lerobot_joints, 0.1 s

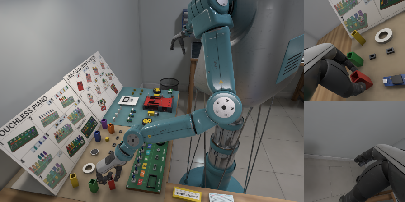R joints 64 36 -78 94 35 -68 64, 543 -165 255, 0 0 -100, 100 0 0, 96, tips 15 -12 123, 21 106 124, 4 106 125. L joints -36 13 45 89 13 -39 36, 85 619 45, 0 1 -100, -35 -94 -1, 13, tips 15 -28 124, 15 -69 125, 6 -43 74. Torso joints 495. Base. Camera -376 774 668, 67 -52 -53, -62 -78 -2
{"right_j1.pos": 63.5, "right_j2.pos": 36.2, "right_j3.pos": -77.6, "right_j4.pos": 94.2, "right_j5.pos": 34.8, "right_j6.pos": -67.9, "right_j7.pos": 63.6, "right_grip.pos": 100, "right_thumb_x.pos": 15.0, "right_thumb_y.pos": -12.0, "right_thumb_z.pos": 123.1, "right_index_x.pos": 21.2, "right_index_y.pos": 105.6, "right_index_z.pos": 124.3, "right_middle_x.pos": 4.0, "right_middle_y.pos": 106.3, "right_middle_z.pos": 125.3, "left_j1.pos": -35.8, "left_j2.pos": 12.7, "left_j3.pos": 44.8, "left_j4.pos": 89.3, "left_j5.pos": 13.3, "left_j6.pos": -38.6, "left_j7.pos": 36.2, "left_grip.pos": 14, "left_thumb_x.pos": 14.9, "left_thumb_y.pos": -27.7, "left_thumb_z.pos": 124.1, "left_index_x.pos": 15.0, "left_index_y.pos": -68.8, "left_index_z.pos": 125.0, "left_middle_x.pos": 6.2, "left_middle_y.pos": -43.5, "left_middle_z.pos": 74.2, "t1.pos": 494.5, "forward.pos": 0.0, "left.pos": 0.0, "turn_left.pos": 0.0}

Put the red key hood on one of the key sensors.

{"right_j1.pos": 63.5, "right_j2.pos": 36.2, "right_j3.pos": -77.6, "right_j4.pos": 94.2, "right_j5.pos": 34.8, "right_j6.pos": -67.9, "right_j7.pos": 63.6, "right_grip.pos": 100, "right_thumb_x.pos": 15.0, "right_thumb_y.pos": -12.0, "right_thumb_z.pos": 123.1, "right_index_x.pos": 21.2, "right_index_y.pos": 105.6, "right_index_z.pos": 124.3, "right_middle_x.pos": 4.0, "right_middle_y.pos": 106.3, "right_middle_z.pos": 125.3, "left_j1.pos": -35.8, "left_j2.pos": 12.7, "left_j3.pos": 44.8, "left_j4.pos": 89.3, "left_j5.pos": 13.3, "left_j6.pos": -38.7, "left_j7.pos": 36.2, "left_grip.pos": 9, "left_thumb_x.pos": 14.9, "left_thumb_y.pos": -30.0, "left_thumb_z.pos": 124.2, "left_index_x.pos": 14.8, "left_index_y.pos": -65.8, "left_index_z.pos": 125.0, "left_middle_x.pos": 6.3, "left_middle_y.pos": -43.5, "left_middle_z.pos": 74.0, "t1.pos": 494.5, "forward.pos": 0.0, "left.pos": -0.1, "turn_left.pos": 0.0}
